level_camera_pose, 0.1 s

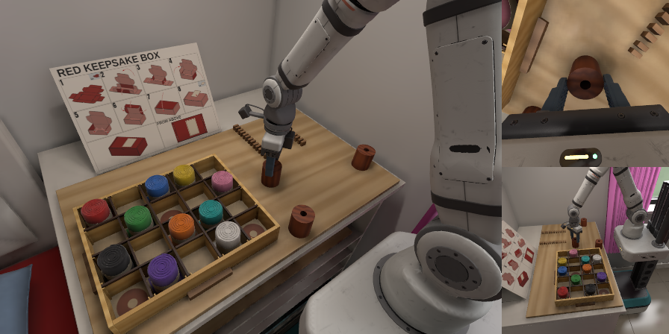R 85 513 562, 0 100 0, 30 0 95, 53. Base. Camera 593, 3 68 73, 100 -5 0
R521628391500600500530500595053 B500500500

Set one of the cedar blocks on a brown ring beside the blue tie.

R521627391500600500530500595043
